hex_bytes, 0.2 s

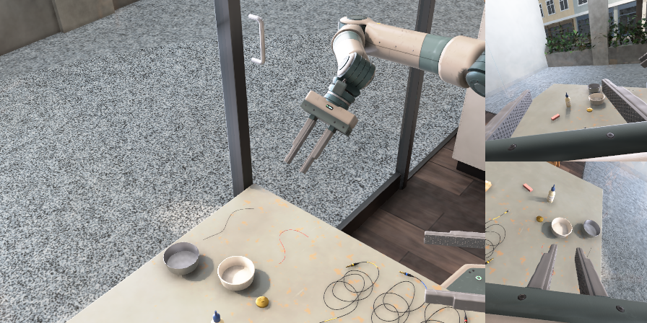R 77 802 1021, -58 67 -47, -76 -24 61, 33. L 281 740 635, -97 7 25, 25 3 97, 128. Camera 1742, -4 61 79, 100 7 0

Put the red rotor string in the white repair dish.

79F6FF9E282A6E8885CB6800800800800800800000
